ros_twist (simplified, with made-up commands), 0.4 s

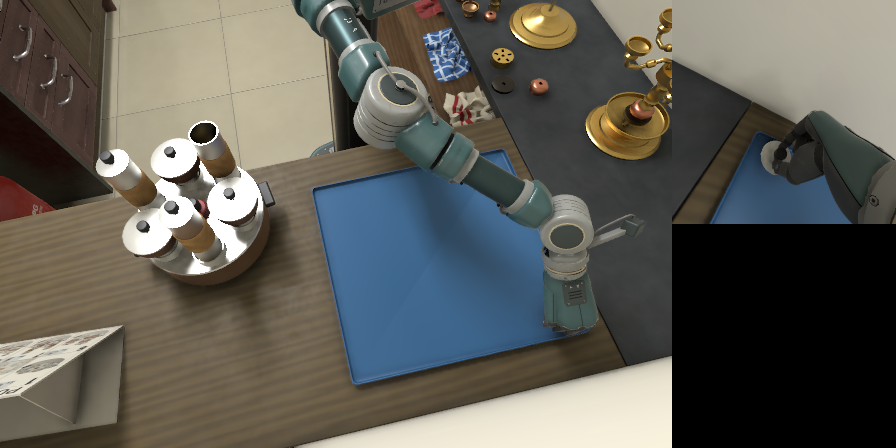R 785 -11 46, 4 16 -99, 95 -30 -1, 6, tips 15 30 124, 16 60 126, 6 44 73, -10 40 65, -21 40 58. Base. Camera 766 -427 811, -40 15 -90, 44 89 -5

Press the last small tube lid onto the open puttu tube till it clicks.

twist: {linear: {x: -0.116, y: -0.101, z: 0.151}, angular: {x: 0.00, y: 0.00, z: 0.00}}
gripper: {position: 0.000}
thumb: {thumb_x: 0.005, thumb_y: 0.022, thumb_z: -0.012}
index: {index_x: 0.004, index_y: -0.023, index_z: -0.014}
middle: {middle_x: 0.000, middle_y: 0.000, middle_z: -0.006}
ring: {ring_x: 0.000, ring_y: 0.000, ring_z: -0.006}
little: {little_x: 0.002, little_y: 0.003, little_z: -0.005}
cmd_vel: {linear: {x: 0.000, y: 0.000}, angular: {z: 0.000}}
